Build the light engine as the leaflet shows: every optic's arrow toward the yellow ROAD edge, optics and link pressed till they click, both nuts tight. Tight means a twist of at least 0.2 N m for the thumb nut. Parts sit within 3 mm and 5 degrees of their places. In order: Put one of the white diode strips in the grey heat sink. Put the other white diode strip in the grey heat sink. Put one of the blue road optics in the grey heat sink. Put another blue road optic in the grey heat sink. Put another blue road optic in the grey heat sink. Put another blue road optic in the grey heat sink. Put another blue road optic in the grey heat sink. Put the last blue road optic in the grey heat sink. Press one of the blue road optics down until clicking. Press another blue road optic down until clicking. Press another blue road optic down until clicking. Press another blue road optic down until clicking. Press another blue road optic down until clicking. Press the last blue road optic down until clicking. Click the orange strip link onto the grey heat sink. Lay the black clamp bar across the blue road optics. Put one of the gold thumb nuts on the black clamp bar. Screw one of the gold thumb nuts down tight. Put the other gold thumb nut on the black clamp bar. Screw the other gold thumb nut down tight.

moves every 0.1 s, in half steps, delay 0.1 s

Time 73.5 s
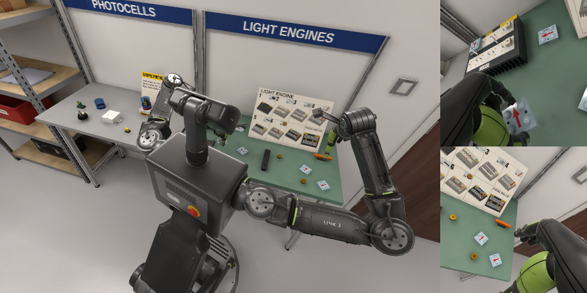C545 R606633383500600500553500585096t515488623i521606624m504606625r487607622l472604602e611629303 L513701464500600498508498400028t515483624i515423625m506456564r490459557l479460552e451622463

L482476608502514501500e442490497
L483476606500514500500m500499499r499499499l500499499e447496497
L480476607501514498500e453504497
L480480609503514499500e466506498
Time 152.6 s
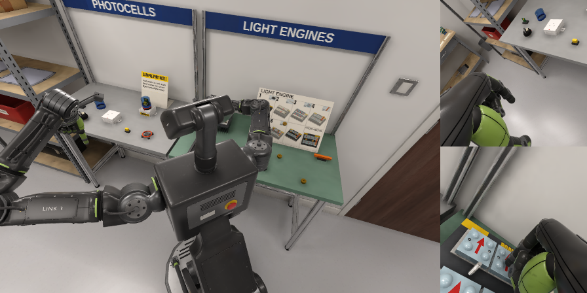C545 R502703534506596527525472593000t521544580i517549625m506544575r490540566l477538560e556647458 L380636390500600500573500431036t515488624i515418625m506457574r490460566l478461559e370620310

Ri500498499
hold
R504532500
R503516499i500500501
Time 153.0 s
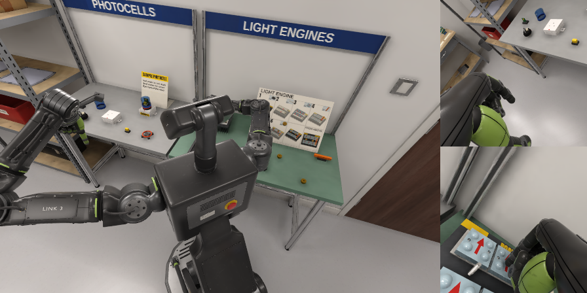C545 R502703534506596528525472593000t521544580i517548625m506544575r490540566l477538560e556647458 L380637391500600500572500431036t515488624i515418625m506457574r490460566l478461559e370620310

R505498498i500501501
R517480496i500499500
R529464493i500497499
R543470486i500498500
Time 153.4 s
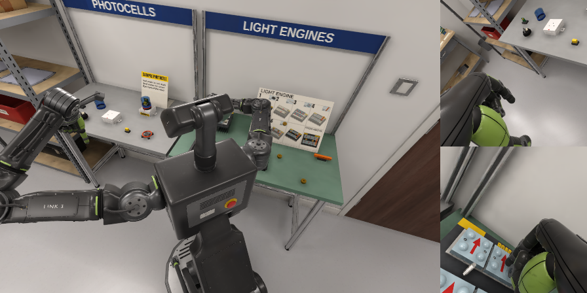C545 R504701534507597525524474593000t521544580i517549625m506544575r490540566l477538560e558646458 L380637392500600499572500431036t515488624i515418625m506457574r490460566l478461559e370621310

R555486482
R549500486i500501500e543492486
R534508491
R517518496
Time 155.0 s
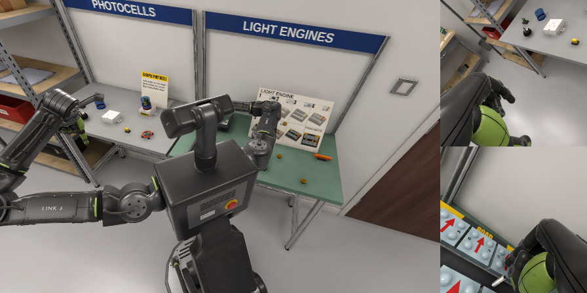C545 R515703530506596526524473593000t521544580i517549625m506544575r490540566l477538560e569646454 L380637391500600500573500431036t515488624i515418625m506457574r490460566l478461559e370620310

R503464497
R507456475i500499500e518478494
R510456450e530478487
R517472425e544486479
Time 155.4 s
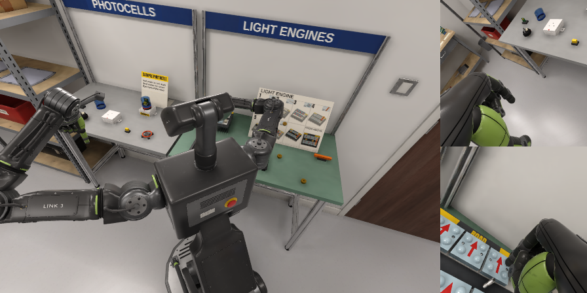C545 R516696528507597525524474593000t521544580i517549625m506544575r490540566l477538560e571643454 L380637392500600500572500431036t515488624i515418625m506457574r490460566l478461559e370620310

R523490405e550498476
R526500398498500499500e552502470
R523504401e544502473
R517510418e533504479
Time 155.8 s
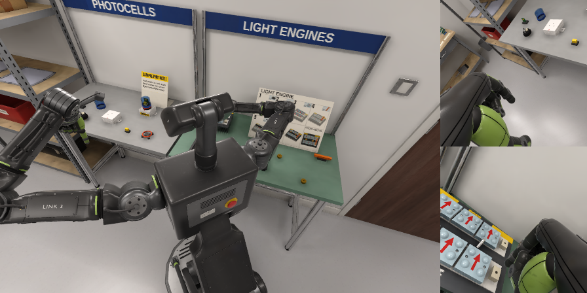C545 R521694507507596526524474593000t521544580i517547624m506544575r490540566l477538560e582641448 L380637392500600500572500431036t515488624i515418625m506457574r490460566l478461559e370620310

R512514442e522504485
R507512468
hold
hold
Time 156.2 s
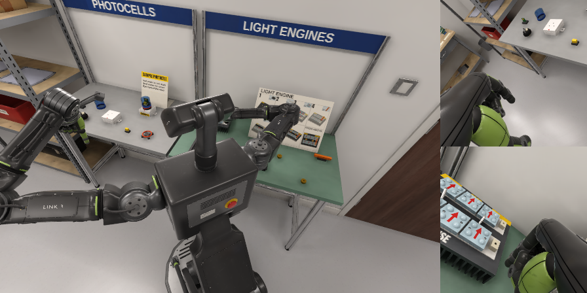C545 R523696497507597525524474593000t521544580i517547624m506544575r490540566l477538560e587642445 L380637392500600500573500431036t515488624i515418625m506457574r490460566l478461559e370620310

hold
R501498498
B500500494
B500500484
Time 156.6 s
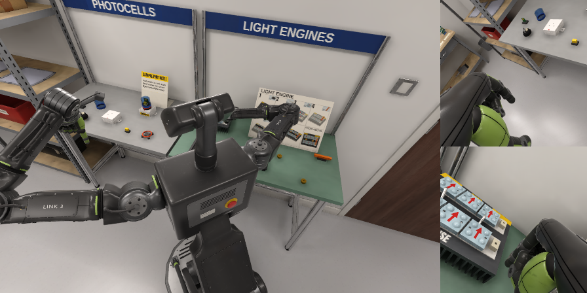C545 R523696497507597525524474593000t521544580i517547624m506544575r490540566l477538560e587642445 L380637392500600500572500431036t515488624i515418625m506457574r490460566l478461559e370620310

B500500472
B501500461
B501500451
B501500443
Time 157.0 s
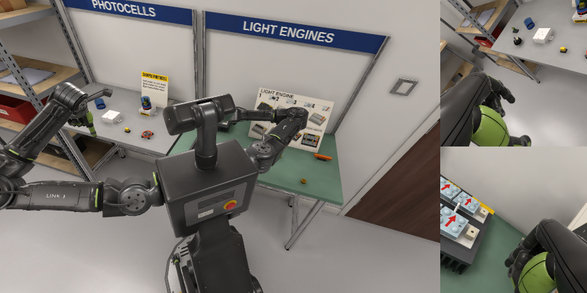C545 R540696493510597524535474590000t521544580i517547624m506544575r490540566l477538560e598642434 L386637405500600500564500423036t515488624i515418625m506457574r490460566l478461559e367620325

B500500436
B501500430
B501500425
B501499423
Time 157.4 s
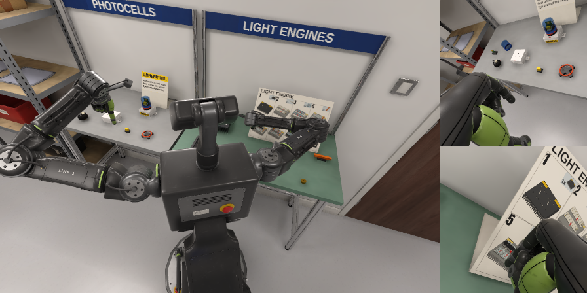C545 R566696483514597522551474582000t521544580i517547624m506544575r490540566l477538560e610642418 L398637425500600500549500413036t515488624i515418625m506457574r490460566l478461559e365620345

B501499423
B501500424
B501500427
B501500432
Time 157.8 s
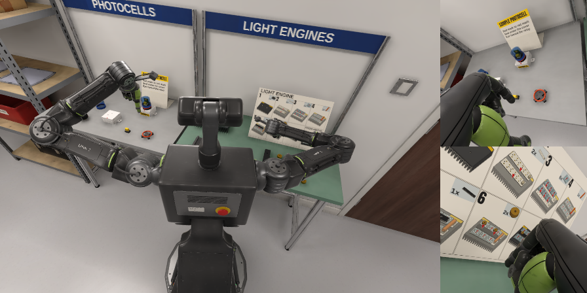C545 R596696464518597518569474568000t521544580i517547624m506544575r490540566l477538560e624642390 L420637446500600500527500404036t515488624i515418625m506457574r490460566l478461559e369620377

B500500439
B500500446
B501500455
B501500466
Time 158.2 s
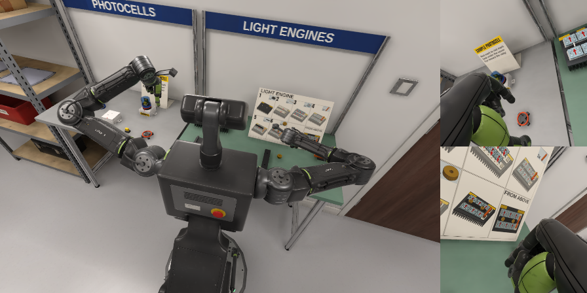C545 R616696444521597514580474555000t521544580i517547624m506544575r490540566l477538560e630642365 L439637458500600500510500400036t515488624i515418625m506457574r490460566l478461559e377620401

B500500477
B500500488
hold
hold
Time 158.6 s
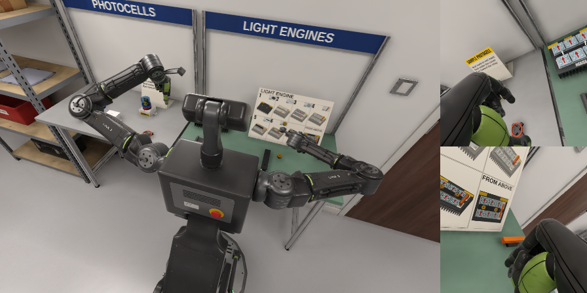C545 R622696437522597513583474550000t521544580i517547624m506544575r490540566l477538560e631642355 L446637462500600500504500400036t515488624i515418625m506457574r490460566l478461559e381620410

hold
hold
Ri500501500
Rt500501507i499511503m500500505
Rt498490531i500530505m499505523
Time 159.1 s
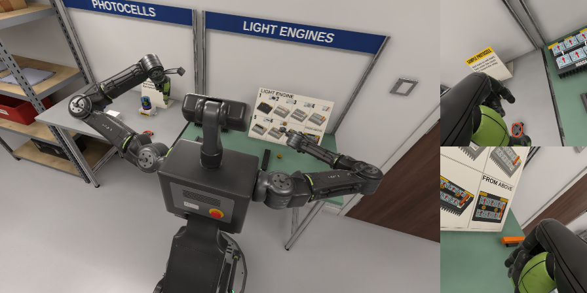C545 R621696438522597513583474550000t521544581i517548625m506544576r490540566l477538560e631642355 L445637462500600500504500400036t515488624i515418625m506457574r490460566l478461559e381620410

Rt494465543i503548502m498528543l501501500
Rt495446534i504546498m497551544
Rt496453514i506530496m500551527
Rt499475501m503537508l501500500
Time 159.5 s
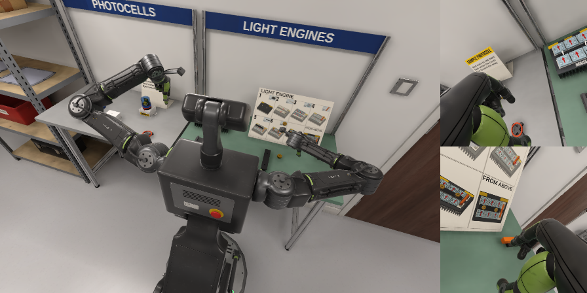C545 R621696438522597513583474550067t516505625i520594627m503579623r490540566l478539560e631642355 L445637462500600500504500400036t515488624i515418625m506457574r490460566l478461559e381620410

Rt500490498i503508498m503519500
hold
hold
R523502501498490504500t500508501i500493501m500493500
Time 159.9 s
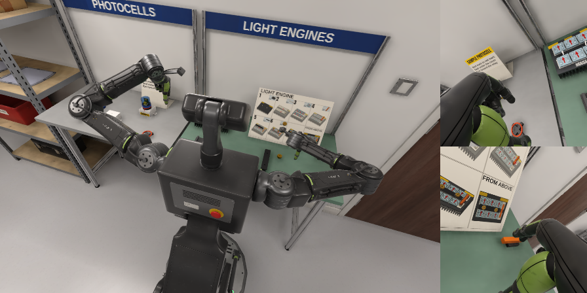C545 R621696438522597513583474550096t515488623i523604625m506606626r490540566l479539560e631642355 L445637462500600500504500400036t515488624i515418625m506457574r490460566l478461559e381620410

R550508506495478507500t500511502i500488501m500488500
R579514510493468510500t500515501m500489500
R596518515490458513500t500512500m500489500
R604520516488454512500t500509500i501495499m500488500
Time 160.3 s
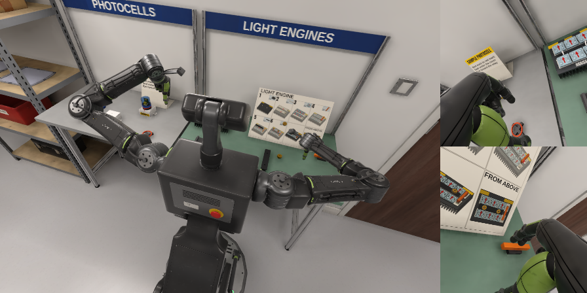C545 R633699440514598511573482566077t515501625i523592626m506595625r490540566l479539560e632642347 L445637462500600500504500400036t515488624i515418625m506457574r490460566l478461559e381620410

R603518518489454511500t499511500i500491500m500488500
R595516517490458509500t500512500i500491500m500488500
R587512515491462507500i500490500m500488500
R575510513491468505500t500509500i500491500m500489500
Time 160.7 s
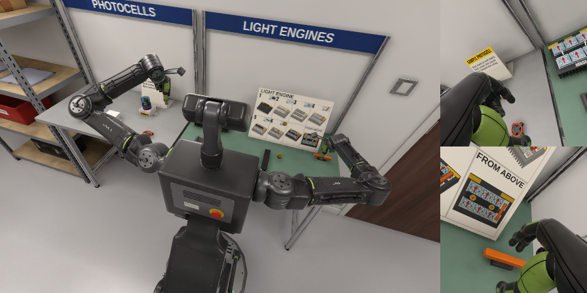C545 R656704444502600503546496589049t515516625i523582626m506578626r490540566l479539560e632643347 L446637462500600500504500400036t515488624i515418625m506457574r490460566l478461559e381620410

R561506511494474504500t500502500i500490500m500494500e496500544
R540504508497482501500t500502500m500497500
Rt500500499i500498499 L497498497
R501498498t500505499i500497499m500497499r500500499l500500499
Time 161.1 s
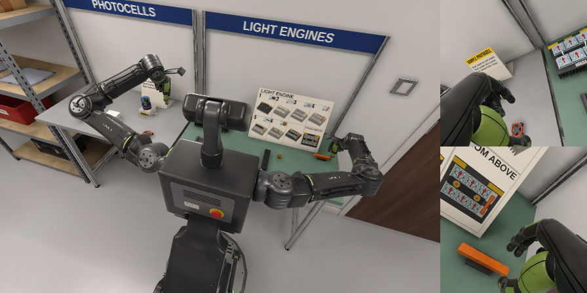C545 R665706446500600500533500594038t515519625i523572626m506572626r490540566l479539560e631643354 L446637462500600500504500400036t515488624i515418625m506457574r490460566l478461559e381620410

Rt500503500i500499500m500499500r501500500
R499498497500500500500t500503500i500497500m500498500
Rt500507499i500496499m500497499r500501498l501500498
Rt499500500i500501500m500501500r499500500l500500501
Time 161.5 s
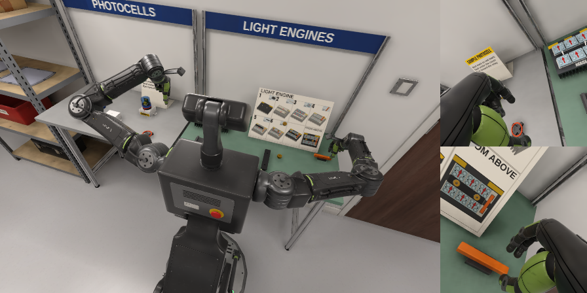C545 R665706446500600500533500594033t515523624i523570625m506570625r491540566l479539559e631643354 L446636462500600500504500400036t515488624i515418625m506457574r490460566l478461559e381620410

R491498501t500498500i500502500l500500501e499488502 Le496492498
R474502504501496498500t500496501
R463506506r500500501
R461510505501496498500
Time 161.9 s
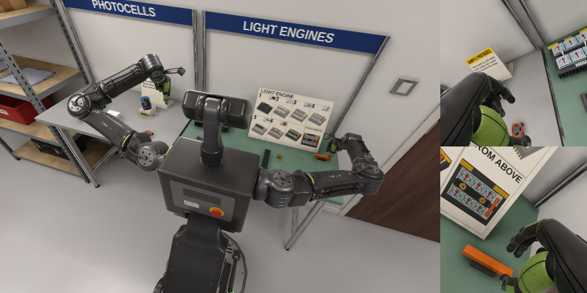C545 R662707447500600500531500595034t515522624i523571625m506571625r490540566l478539560e631642354 L446637462500600500504500400036t515488624i515418625m506457574r490460566l478461559e381619410

R470510505503496499500
R485522500
R496526498
R501522498
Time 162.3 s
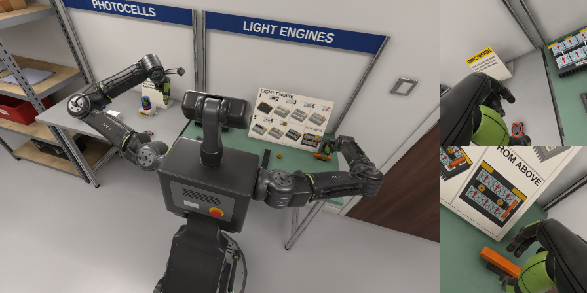C545 R657711447501600501530499595035t515522625i523571625m506571625r490540566l478539560e631643353 L445637462500600500504500400036t515488624i515418625m506457574r490460566l478461559e381619410

R498512499
R498504499
hold
hold
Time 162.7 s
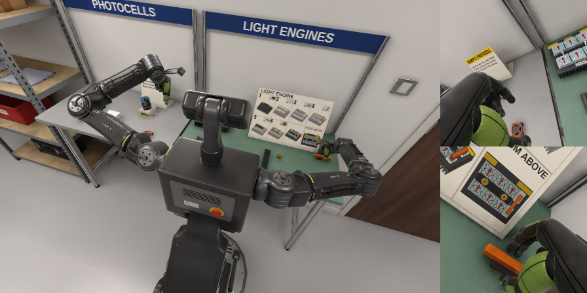C545 R657714448501600501530499595035t515522625i523571625m506571625r490540566l478539560e631644354 L446637462500600500504500400036t515488624i515418625m506457574r490460566l478461559e381619410

hold
R499498497
Rt500506500i500496500m500495500
hold
Rt500506500i500496500m500495500
Rt500506500i500496500m500495500
Rt500505500i500496500m500495500
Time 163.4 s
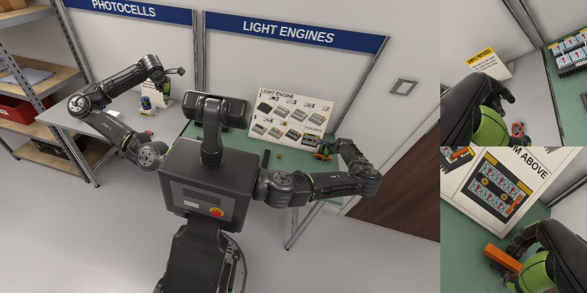C545 R657714448501600501530499595025t515527625i523568625m506566625r490540566l478539560e631644354 L446637462500600500504500400036t515488624i515418625m506457574r490460566l478461559e381619410

Rt500505500i500496500m500495500
Rt500505499i500496500m500500499
Rt500505500i500496500
Rt500505500i500495500
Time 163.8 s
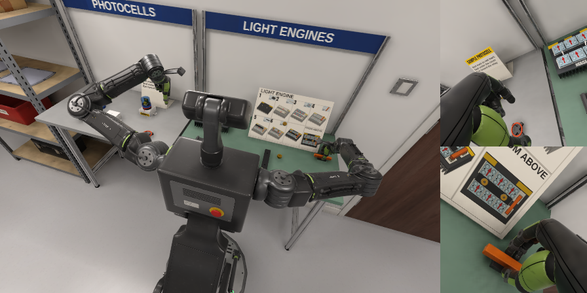C545 R658714448501600501530498595015t515534624i523562625m506564626r490540566l478539560e631644354 L446637462500600500504500400036t515488624i515418625m506457574r490460566l478461559e381619410

Rt499500500i500499500m500499500
Rt500505498i499496499m500496499r500500499l501500499
R498498499t501511495i499493497m500494498r500500497l501500497
Rt502516494i499491497m499492497
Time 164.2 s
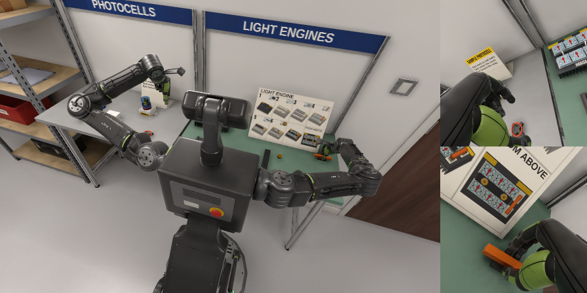C545 R657714448501600501530498595012t515536624i524562626m506563625r490540566l479539559e631644354 L446637462500600500504500400036t515488624i515418625m506457574r490460566l478461559e381619410

Rr500500497
R498490499i498490497r500500497l501500497
R498476499
R496456498r500500497
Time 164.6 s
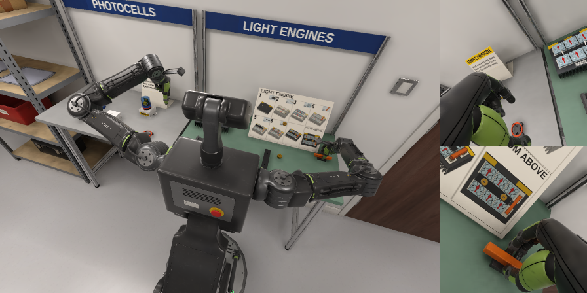C545 R657713448501600501530499595009t515537624i524561625m506562624r490540562l479539556e631643354 L446637462500600500504500400036t515488624i515418625m506457574r490460566l478461559e381619410

R490436498i499491497r500501497l500500498
R477420497
R459410495
R449406493t501514495r500501498l500501498e502472481
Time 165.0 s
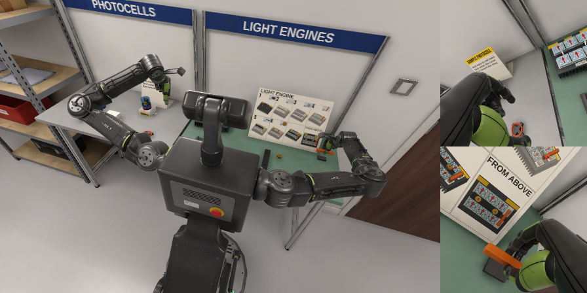C545 R655701448501600502530498595009t515537624i524561625m506562624r490540559l479539553e631640351 L446637462500600500504500400036t515488624i515418625m506457574r490460566l478461559e381619410

R443406495499500502500e500470485
R441408495e499474491
R441408495r500501499l500501499e499480493
R450418494e498480499
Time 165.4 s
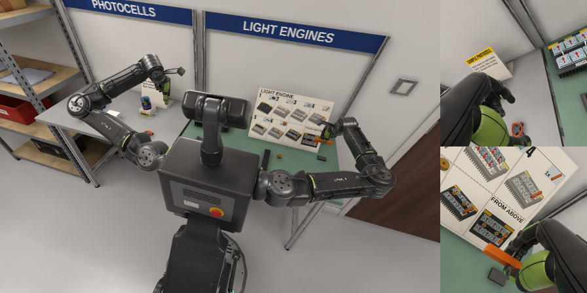C545 R642678446501600502530498595009t515537624i524561625m506562624r490541557l478540552e632634346 L446637462500600500504500400036t515488624i515418625m506457574r490460566l478461559e381619410

R461434494
R475458498r499501499l500501500
R487482499
hold
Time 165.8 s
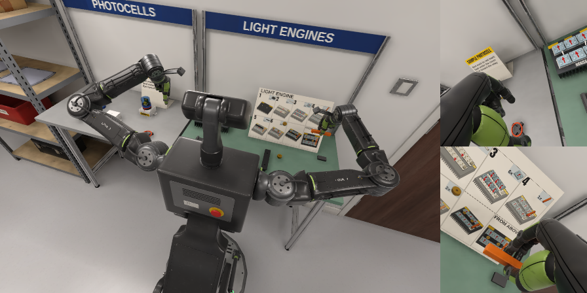C545 R635667446501600501530499595009t515537624i524561625m506562624r490542556l478541551e631631347 L445637462500600500504500400036t515488624i515418625m506457574r490460566l478461559e381619410

hold
hold
B501502503
B502509513
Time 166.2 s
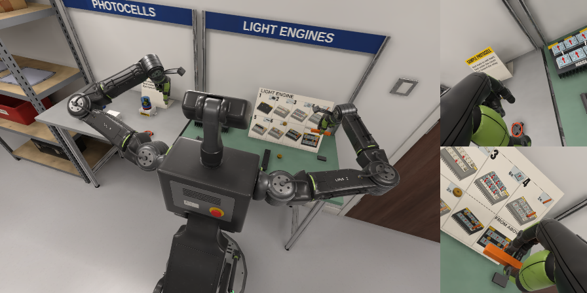C545 R635667446500600501530499595009t515537624i524561625m506562624r490543556l478542551e631631347 L446637462500600500504500400036t515488624i515418625m506457574r490460566l478461559e381619410

B504518528
B506527542
B507535554
B508542563
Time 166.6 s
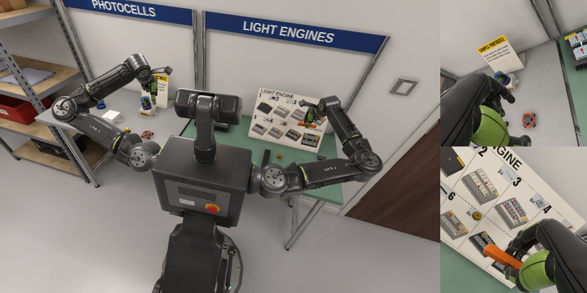C545 R612667467500600501518499598009t515537624i524561625m506562624r490543556l478542551e620631369 L422636460500600500516500401036t515488624i515418625m506457574r490460566l478461559e364620400

B508545569
B508547572
B508546572
R502496494 B508544568
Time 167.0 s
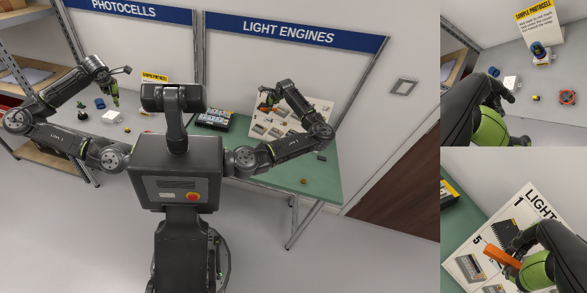C545 R565667497500600501497499600009t515537624i524561625m506562624r490543556l478542551e594631403 L380637450500600500537500407036t515488624i515418625m506457574r490460566l478461559e337619379

B508540561
B507533552
B505525540
B503517526
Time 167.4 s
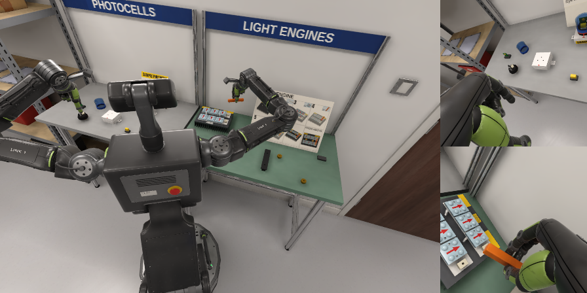C545 R525666513500600501480499598009t515537624i524561625m506562624r490543556l478542551e570631424 L351637436501600500551499414036t515488624i515418625m506457574r490460566l478461559e320619360

B502507511
hold
hold
hold
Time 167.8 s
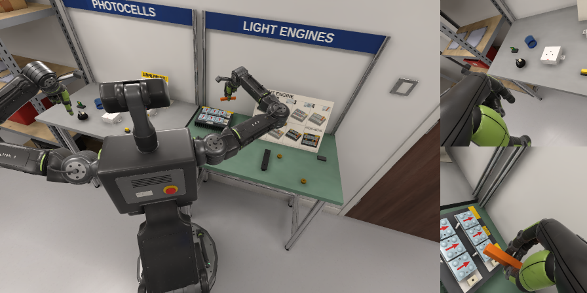C545 R521666514500600501479499598009t515537624i524561625m506562624r490543556l478542551e567631427 L349636434500600500553500415036t515488624i515418625m506457574r490460566l478461559e318619357

hold
hold
hold
hold
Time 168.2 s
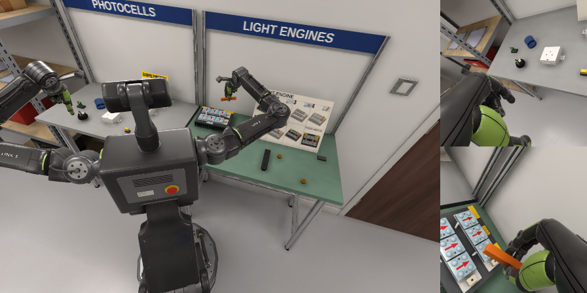C545 R521667514500600501479499598009t515537624i524561625m506562624r490543556l478542551e567631427 L349637434500600500553500415036t515488624i515418625m506457574r490460566l478461559e319619357

hold
R503516503500478500500
R504536506500456500500
R503548508500444500500
